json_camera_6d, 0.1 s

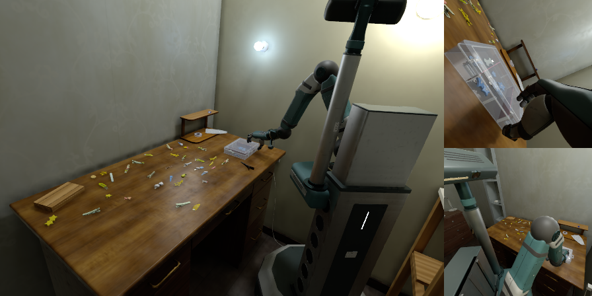R 196 -17 1449, -16 59 79, -77 -58 28, 57, tips 15 16 125, 19 91 125, 4 84 125. Base. Camera 1342, 8 -91 -41
{"arm": {"position": [0.196, -0.017, 1.449], "rotation": [-0.624, 0.560, -0.545, -0.766, -0.577, 0.284], "gripper": 0.057, "thumb": [0.015, 0.016, 0.125], "index": [0.019, 0.091, 0.125], "middle": [0.004, 0.084, 0.125]}, "base": [0.000, 0.000, 0.000]}

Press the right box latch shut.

{"arm": {"position": [0.199, -0.016, 1.450], "rotation": [-0.620, 0.562, -0.548, -0.772, -0.563, 0.295], "gripper": 0.076, "thumb": [0.015, 0.000, 0.125], "index": [0.020, 0.101, 0.125], "middle": [0.004, 0.095, 0.125]}, "base": [0.000, 0.000, 0.000]}
